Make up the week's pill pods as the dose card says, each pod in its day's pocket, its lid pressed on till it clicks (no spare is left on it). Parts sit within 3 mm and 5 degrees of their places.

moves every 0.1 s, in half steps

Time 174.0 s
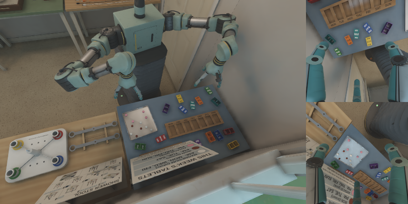C562 R479673359500600500587500549142t500418647i571541647m429541647e413637351 L595666379500600500413500451142t500582647i571459647m429459647e616618446

R499498502 L499498502
R496498500500502500500 L496498505
R490498498500508500500 L492498510
R466498487500524500500 L474498522
R438496472500544500500 L450496541
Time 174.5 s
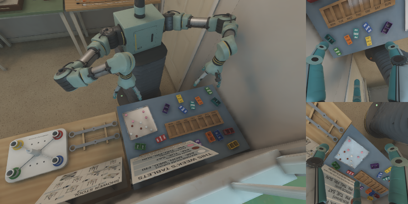C562 R478673358500600500589500545142t500418647i571541647m429541647e412637352 L594666380500600500413500451142t500582647i571459647m429459647e616618447

R401496451500568500500 L418496563
R370496437500590500500 L391496583
R348498427500606500500 L373498597
R338498421499614502500 L366498605
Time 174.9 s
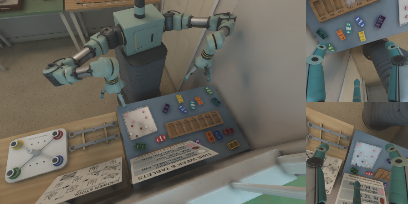C562 R460673348501600500600499503142t500418647i571541647m429541647e395639360 L579666391500600500413500451142t500582647i571459647m429459647e617619449

R334498419499618502500 L374498600
R334498419499618502500 L391498589
R346498426499610502500 L419500567
R364498435499596502500 L448500547
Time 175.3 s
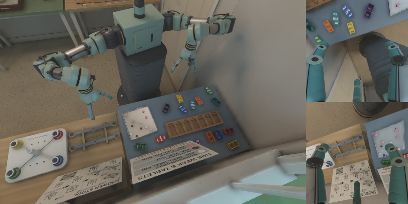C562 R437673337501600501586500449142t500418647i571541647m429541647e380641372 L562666404501600499413500451142t500582647i571459647m429459647e616619446

R397498450499574502500 L473498526
R433498468499548502500 L489498513
R465496485499526502500
hold
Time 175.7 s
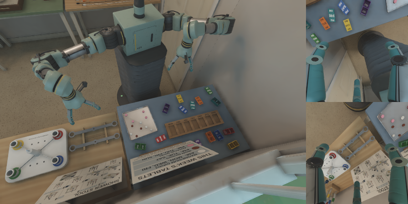C562 R420673328501600501558500419142t500418647i571541647m429541647e377642376 L557666408500600500413500451142t500582647i571459647m429459647e615619444

hold
R499496502497502501500
hold
hold
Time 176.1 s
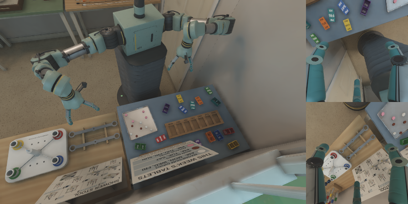C562 R419673328500600500556500417142t500418647i571541647m429541647e376642376 L557666408500600500413500451142t500582647i571459647m429459647e615619444

R501498503500500500500
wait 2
L502496505
L502496507
hold
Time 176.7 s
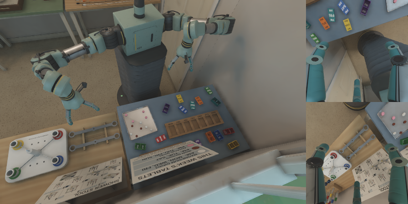C562 R419673328500600500556500417142t500418647i571541647m429541647e376642376 L557666408500600500413500451142t500582647i571459647m429459647e615619445

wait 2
Ri499499500m501499500
Ri494497501m506497501
Ri478488506m522488506
Ri478488505m522488505
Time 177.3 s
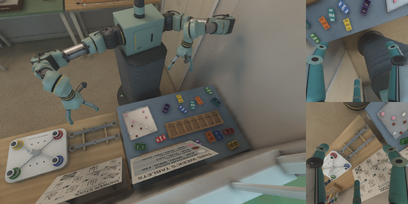C562 R419673328500600500556500417137t500418647i564537649m436537649e376642376 L557665408500600500413500451142t500582647i571459647m429459647e615619445

Ri478487504m522487504
Ri478487501m522487501
Ri479487499m521487499
Ri479488497m521488497
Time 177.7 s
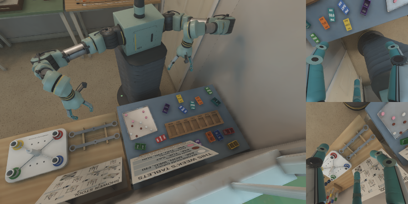C562 R419673328500600500556500417094t500418647i536521652m464521652e376642376 L557665408500600500413500451142t500582647i571459647m429459647e615619445

Ri479488495m521488495
Ri483490495m517490495
Rt500499500
Rt500498499
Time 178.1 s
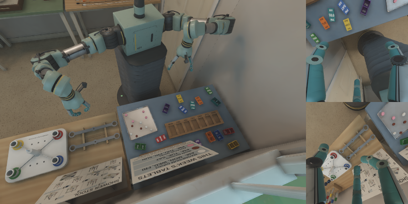C562 R419673328500600500556500417062t500418647i515509647m485509647e376642376 L557665408500600500413500451142t500582647i571459647m429459647e615619445

hold
Rt500498500
hold
hold
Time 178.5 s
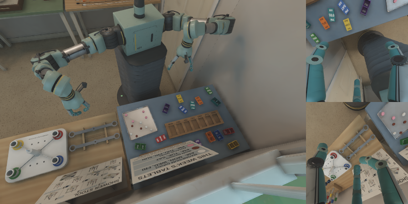C562 R419673328500600500556500417061t500415646i513508646m487508646e376642376 L557665408500600500413500451142t500582647i571459647m429459647e615619445

hold
R502494505
R502492505
hold
R500494504
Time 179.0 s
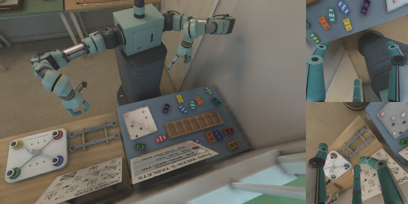C562 R420672328500600500556500417061t500415646i513508646m487508646e376642376 L557665408500600500413500451142t500582647i571459647m429459647e615619445

hold
hold
B500497500
B502488500
B504474499
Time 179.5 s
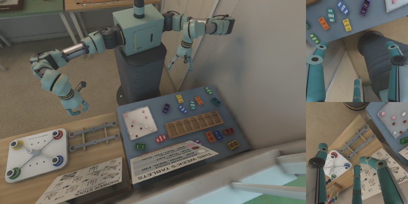C562 R418671327500600500556500417061t500415646i513508646m487508646e375642375 L555666408500600500413499451142t500582647i571459647m429459647e614619443

B506464499
B506462499
B504470499
B502484500
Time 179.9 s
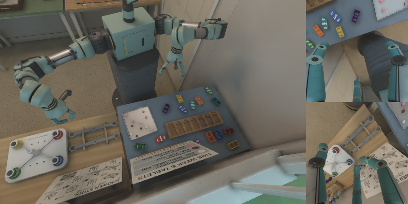C562 R403674316501600501556500417061t500415646i513508646m487507646e363642367 L541665396501600501412501452142t500582647i571459647m429459647e602619434

B500497504
B500502510
B500502518
B500500525
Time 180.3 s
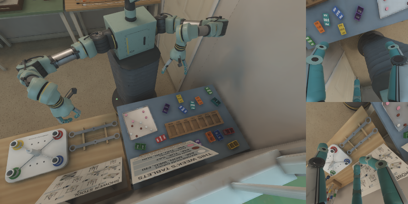C562 R411671317500600499559500419061t500415646i513507646m487507646e365641363 L546666401499600500414499449142t500582647i571459647m429459647e603620439

B500499533
B500499540
B500500548
B500500554
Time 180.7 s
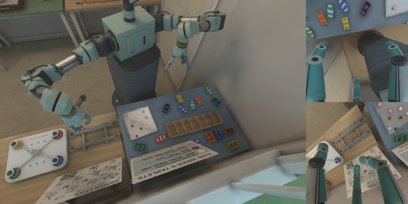C562 R429673308500600500569500427061t500415646i513507646m487507646e377642351 L551665409500600500421501438142t500582647i571459647m429459647e604619452

B500500561
B500501566
B500501571
B500500574
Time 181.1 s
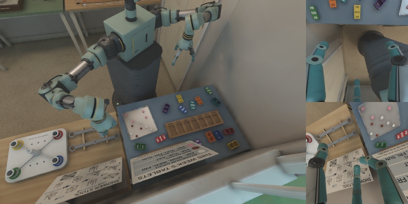C562 R460672303500600500582500442061t500415646i513507646m487507646e400642335 L561666426500600500435500424142t500582647i571459647m429459647e604619477

B500499578
B500500582
B500500584
B500500585
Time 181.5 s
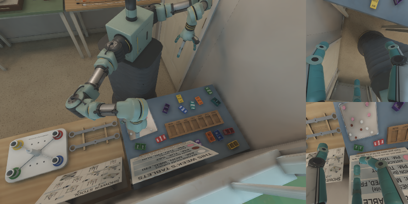C562 R498672304500600500593500464061t500415646i513507646m487507646e431642321 L566665448500600500455500411142t500582647i571459647m429459647e596619507

B500500586
B500500587
B500500586
B500500584
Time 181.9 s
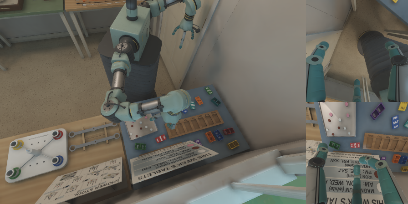C562 R537672315500600500599500488061t500415646i513507646m487507646e468642315 L567665471500600500479500402142t500582647i571459647m429459647e581619536

B500500582
B500500579
B500500576
B500500572
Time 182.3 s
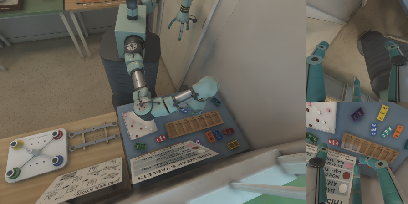C562 R565672331500600500600500508061t500415646i513507646m487507646e502642317 L563665490500600500499500400142t500582647i571459647m429459647e560619559

B500500567
B500500561
B500500555
B500500549
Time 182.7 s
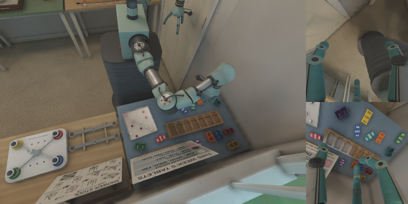C562 R587672350500600500596500527061t500415646i513507646m487507646e528642325 L556665506500600500518500402142t500582647i571459647m429459647e541619573

B500500542
B500500534
B500500527
B500500520
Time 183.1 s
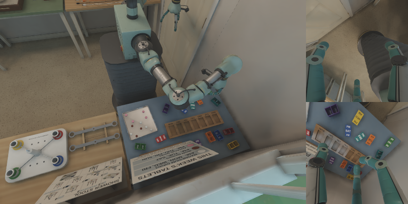C562 R599672363500600500593500537061t500415646i513507646m487507646e542642331 L550665515500600500529500404142t500582647i571459647m429459647e529619579

B500500512
B501499504
B507494500
B517486499
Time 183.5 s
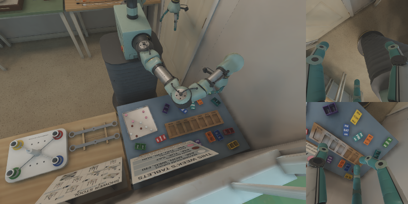C562 R602672364500600500592500539061t500415646i513507646m487507646e546642332 L551665515500600500530500405142t500582647i571459647m429459647e527619580

B528478499
B537470499
B544464499
B548461500
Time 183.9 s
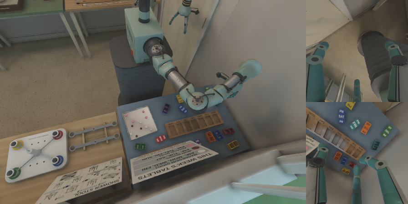C562 R619672358500600500592500538061t500415646i513507646m487507646e563642325 L568666509500600500530500405142t500582647i571459647m429459647e545620573

B550461500
B548461499
B544464499
B537470500
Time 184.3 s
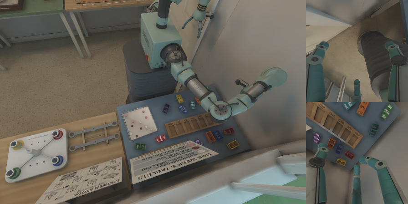C562 R646673346500600500592500538061t500415646i513507646m487507646e587642315 L595666497500600500530500404142t500582647i571459647m429459647e569619563

B529477500
B519485499
B508493500
hold
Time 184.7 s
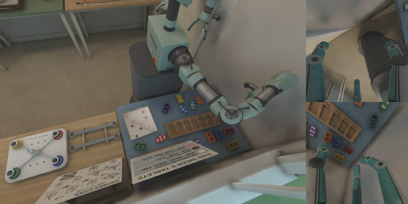C562 R654673343499600500592500538061t500415646i513507646m487507646e597642311 L604666494499600500530500404142t500582647i571459647m429459647e579619560

hold
hold
hold
hold
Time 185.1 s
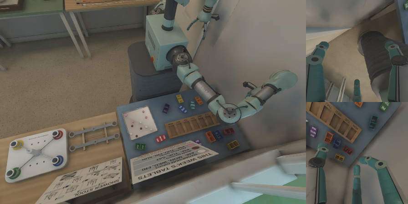C562 R652672344500600500592500538061t500415646i513507646m487507646e597642311 L602665495500600500530500404142t500582647i571459647m429459647e579619559

hold
hold
hold
hold
